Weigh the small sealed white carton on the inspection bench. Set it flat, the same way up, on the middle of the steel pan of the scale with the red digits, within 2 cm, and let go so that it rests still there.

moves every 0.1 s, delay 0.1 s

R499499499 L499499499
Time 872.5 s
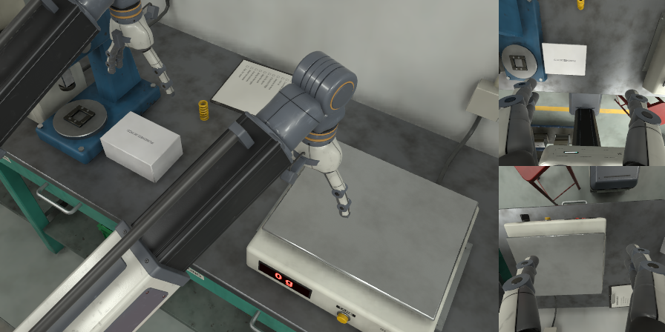C551 R525662367500600500415500553126t500425646i512574647m488574647e507611352 L444661439500600500584500446126t500575645i512426647m488426647e429609421

Rt500498499i500503499m500503499
Rt500490494i500510495m500510495
Rt500481487i500520488m500520488
Rt500476482i500525484m500525484
Rt500481485i500521486m500521486
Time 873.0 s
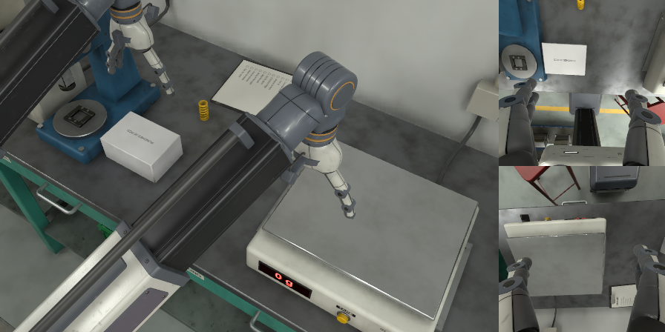C551 R525662367500600500415500553126t500413638i512586640m488586640e507611352 L444661438500600500584500446126t500575645i512426647m488426647e429609421

Ri500512491m500512491
hold
hold
R498498500t500501500i500500499m500500499 L498498499
R493501505500501500500t500509508i500490506m500490506 L493500498
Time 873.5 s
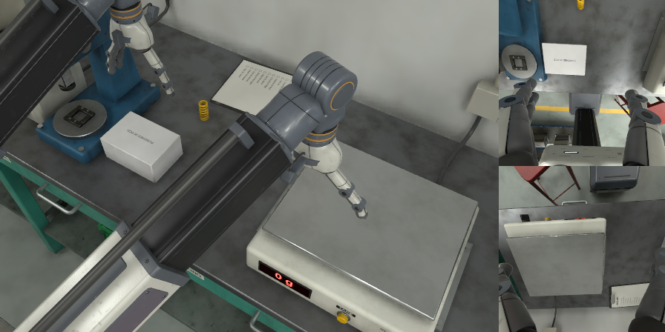C551 R525662367500600500415500553126t500398626i512602629m488602629e507611352 L444661438500600500584500446126t500575645i512426647m488426647e429609421

R486504512500502500500t500512510i500487508m500487508 L487502496
R476508520500507500500t500512510i500487509m500487509 L478505495
R468510527500512500500t500513510i500489508m500489508 L471507493
R463512531500516499500t500505504i500494504m500494504 L466509492
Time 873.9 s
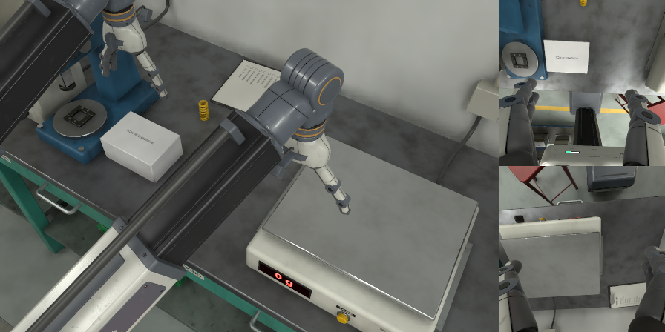C551 R520664372500600500418500557126t500408635i512591636m488591636e503613356 L440662437500600500584500446126t500575645i512426647m488426647e425611420

R462513533500518499500t500505504i500493504m500493504 L465509491
R462513533500519500500t500503501 L464509491
R463513533500519501500t500508504i500493504m500493504 L464509491
R463513533500518502500t500503502i500499501m500499501 L464509491
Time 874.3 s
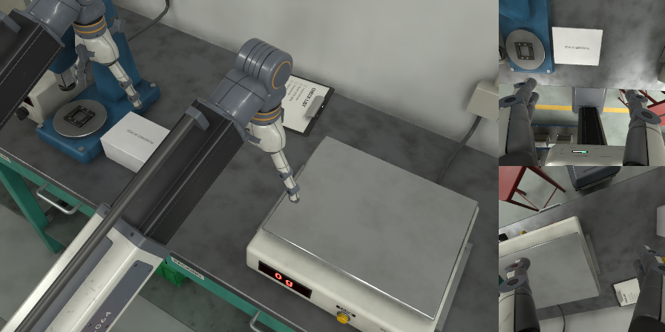C551 R503671387501600499437501578126t500416640i512582642m488582642e487619370 L423667434500600500584500446126t500575645i512426647m488426647e408616415

R463513532499518503500t500506503i500496501m500496501 L465509491
R464512532499518504500t500498499i500502499m500502499 L466509491
R464513532499518505500 L469508492
R465513531499518506500 L475506493
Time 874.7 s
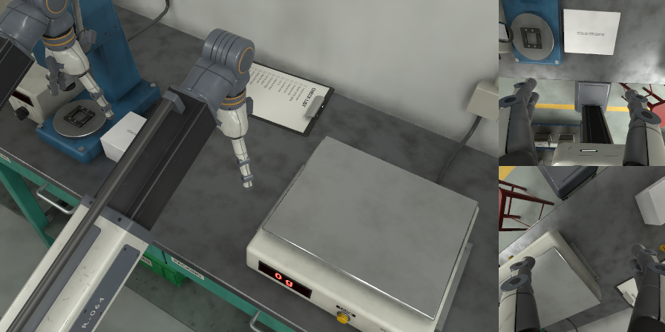C551 R489676400497600498457500590126t500421643i512579643m488579643e479623380 L411671431500600500584500446126t500575645i512426647m488426647e398620411

R465514530499518506500i500501500m500501500 L483504495
R466515530499518506500 L491502497
R466515531499518506500 L497500499
R466516530500518507500
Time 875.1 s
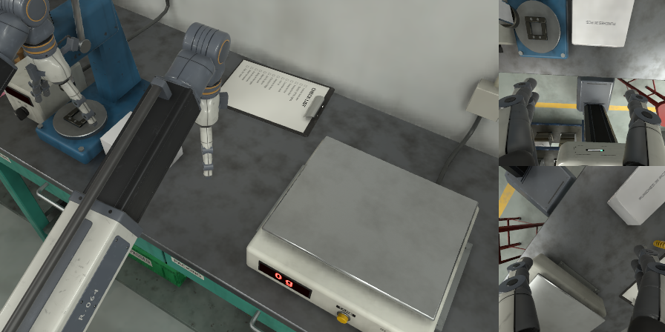C551 R474683413488599497482500598126t500418641i512582642m488582642e471629392 L403673429500600500584500446126t500575645i512426647m488426647e392622409

R466517529501518507500
R467518529501518506500
R467518529501518506500
R467520529502518506500
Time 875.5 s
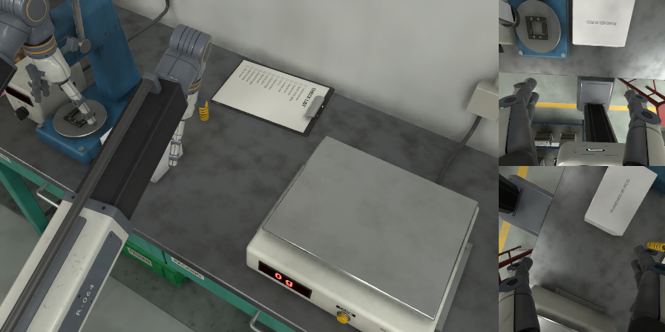C551 R460690426479598501508500600126t500418641i512582643m488582643e464636402 L403673429500600500584500446126t500575645i512426647m488426647e392622409

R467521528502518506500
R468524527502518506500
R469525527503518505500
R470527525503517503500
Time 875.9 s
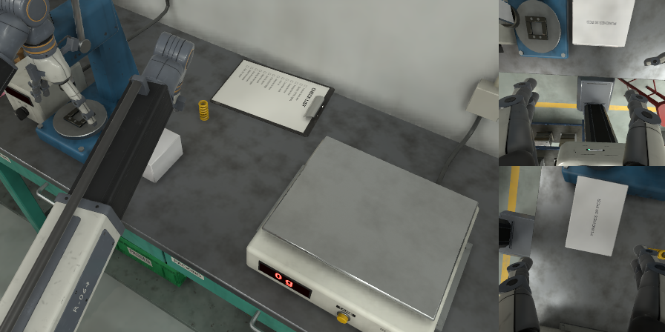C551 R444701440471595511537501593126t500418641i512582643m488582643e454647410 L403673429500600500584500446126t500575645i512426647m488426647e392622409

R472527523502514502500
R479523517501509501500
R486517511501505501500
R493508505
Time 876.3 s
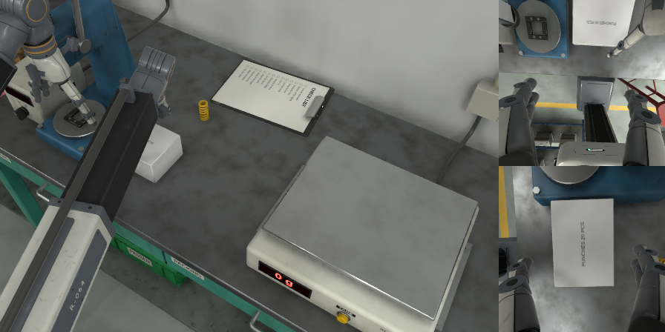C551 R434712449471594517553501585126t500418641i512582643m488582643e446656414 L403673429500600500584500446126t500575645i512426647m488426647e392622409

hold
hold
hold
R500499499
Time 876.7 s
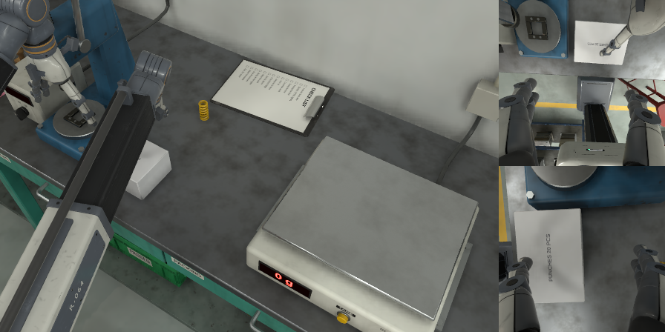C551 R433714450471594518553500584126t500418641i512582643m488582643e446657414 L403673429500600500584500446126t500575645i512426647m488426647e392622409

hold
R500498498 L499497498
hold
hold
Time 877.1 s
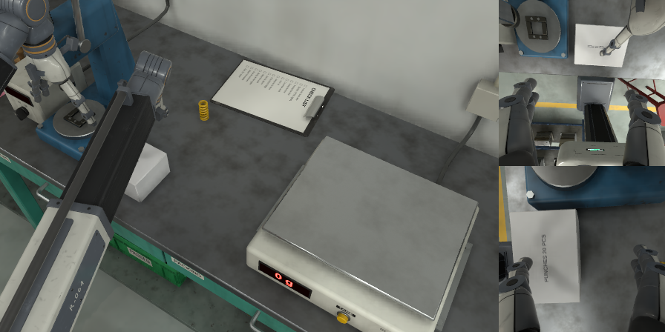C551 R433714450471594518553500585126t500418641i512582643m488582643e446657414 L403673429500600500584500446126t500575645i512426647m488426647e392622409

hold
R496498492 L494499496
R491499483 L489499494
R485501473 L486498493
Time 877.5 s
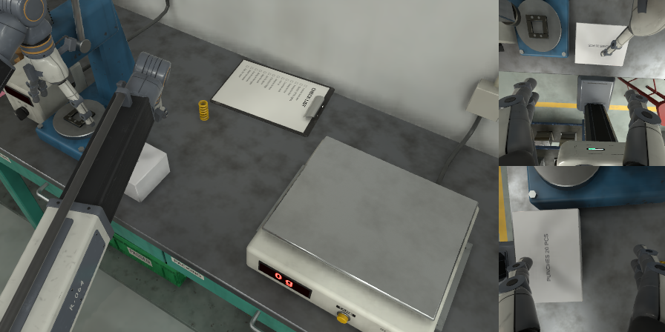C551 R431714447471594518553500585126t500418641i512582643m488582643e444657411 L401673428500600500584500446126t500575645i512426647m488426647e390622408

R482505468 L486498494
R482514473 L491499496
R486521483
R491521493 L500499499
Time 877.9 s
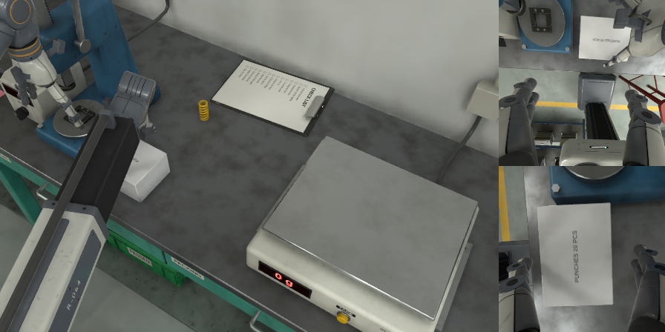C551 R425718437471594518554500584126t500418641i512582643m488582643e439660402 L397673427500600500584500446126t500575645i512426647m488426647e387622406

R495516498
R497508500
hold
hold
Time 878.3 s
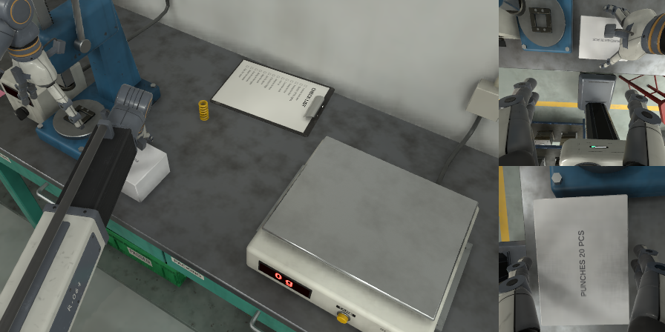C551 R423724437471594518553500585126t500418641i512582643m488582643e437666400 L397673427500600500584500446126t500575645i512426647m488426647e387622406

hold
R500499499
Rt500505503i500494503m500494503
R500501499500501499500
R500502498t500505503i500494503m500494503
Rt500503502i500495502m500495502
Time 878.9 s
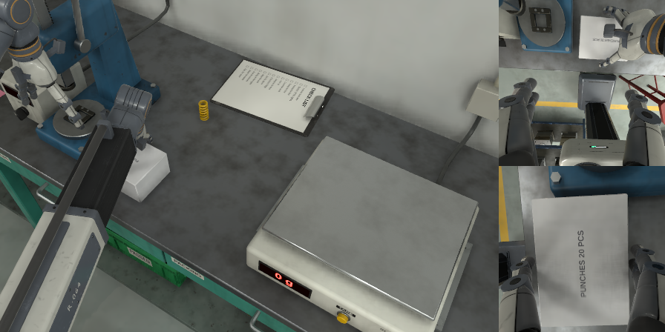C551 R423725437472594518554500584126t500422644i512577645m488577645e437666400 L397673427500600500584500446126t500575645i512426647m488426647e387622406

Rt500502501i500496501m500496501
Rt500503501i500496501m500501500
Rt500504501i500494501
Rt500504500i500494500
Rt500505500i500495500
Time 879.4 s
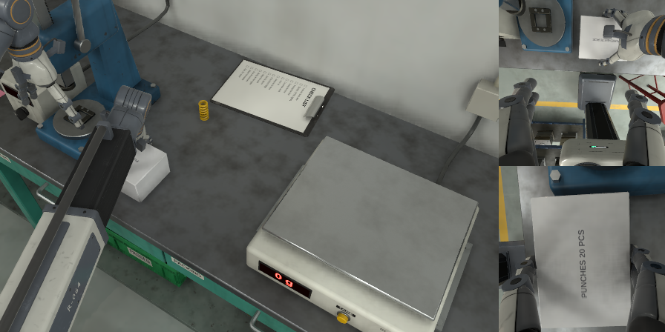C551 R423725436472594518554500584126t500428646i512569647m488577645e437666400 L397673427500600500584500446126t500575645i512426647m488426647e387622406

Rt500504500i500501500
Rt500504500
Rt500504500
hold
Rt500503500
Rt500503502i500495502m500493503
Rt500516504i500485504m500483506
Rt500529504i500475505m500474507
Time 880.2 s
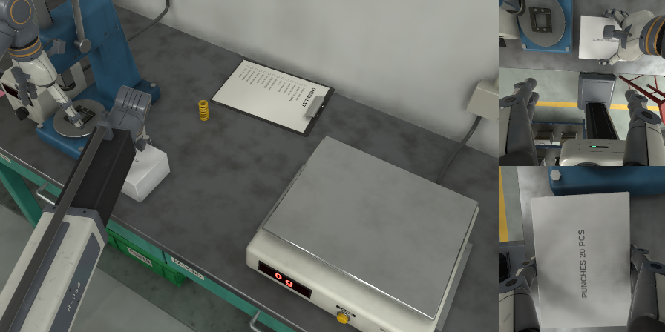C551 R423725436472594518554500584122t500433646i512569647m488576646e437666400 L397673427500600500584500446126t500575645i512426647m488426647e387622406

R500498500t500532503i500475504m500474506
R500493500t500532502i500476503m500477505
R500485499m500480505
R500472499t500531502i500476503m500482505
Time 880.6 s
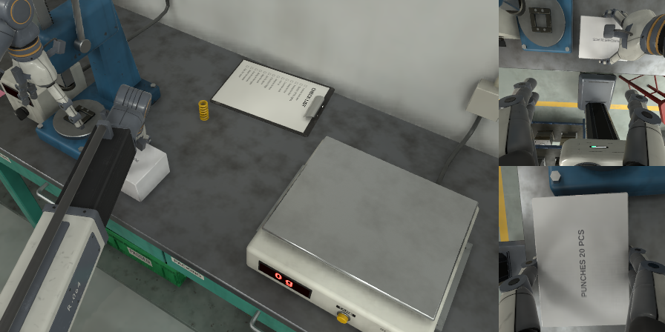C551 R423723437472594518554500584114t500436647i512566648m488569648e437665400 L397673427500600500584500446126t500575645i512426647m488426647e387622406

R500462499
R503453498501503500500
R506450496501505500500
R511454494500508500500
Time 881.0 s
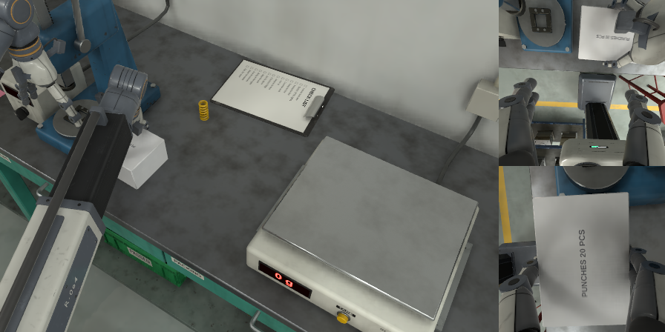C551 R425706436473594520557499582115t500437647i512566648m488570647e438651399 L397673427500600500584500446126t500575645i512426647m488426647e387622406

R516463493500510500500
R517474493500509500500
R514483494500506500500
R508491496
